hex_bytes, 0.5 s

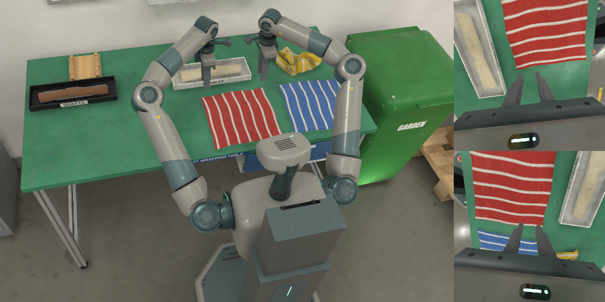R 201 1183 1301, 0 100 0, -24 0 97, 33. L -29 1183 1244, 0 100 0, 24 0 -97, 34. Base. Camera 2195, 4 80 60, 100 -5 0

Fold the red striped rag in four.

80C804801800800800BD67F47FC804800800800BC87C66A77FF
